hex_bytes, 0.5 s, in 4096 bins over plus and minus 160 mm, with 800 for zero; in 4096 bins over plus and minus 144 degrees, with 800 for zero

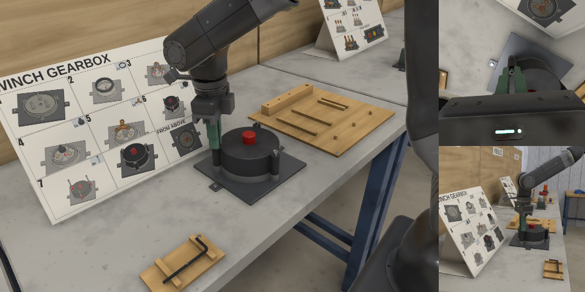R -32 385 608, 1 100 0, 30 0 95, 9. Camera 464, -3 55 84, 100 6 0

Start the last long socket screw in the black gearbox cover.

80080180080080080AC8A
